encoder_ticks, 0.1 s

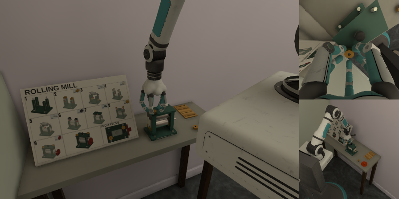R joints 5 46 107 1 27 -168, 561 -45 961, 0 1 -100, -95 31 0, 34, tips 0 -25 146, 24 -8 147, 15 21 146, -14 20 147, -24 -7 146. Torso joints 870. Base. Camera 45 405 1364, 68 -57 -46, -64 -77 0
2109,2571,3263,2059,2358,134,34,0,-25,146,24,-8,147,15,21,146,-14,20,147,-24,-7,146,870,0,0,2048

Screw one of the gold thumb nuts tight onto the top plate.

2108,2571,3262,2052,2358,137,35,0,-26,147,24,-8,147,15,21,146,-14,20,146,-24,-8,146,870,0,0,2048
